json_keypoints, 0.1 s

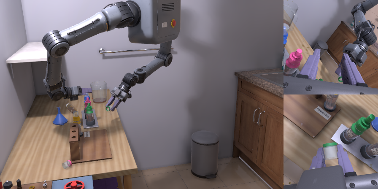R 215 165 111, 28 66 -70, 93 -2 36, 29. L 336 223 209, -17 -96 -20, -91 8 41, 46. Base. Camera -843 1400 717, 53 -79 -31, -84 -55 -3
{"right": {"points": [181.0, 86.0, 194.5, 192.0, 165.4, 101.9, 238.0, 164.3, 119.5]}, "left": {"points": [357.4, 338.7, 232.9, 306.2, 225.7, 222.1, 366.7, 220.4, 195.1]}, "base": [0.0, 0.0, 0.000]}

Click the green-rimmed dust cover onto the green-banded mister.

{"right": {"points": [191.1, 59.1, 203.8, 226.8, 142.3, 124.4, 241.8, 145.6, 137.2]}, "left": {"points": [318.8, 373.1, 253.7, 272.6, 259.2, 233.8, 323.8, 265.1, 191.9]}}
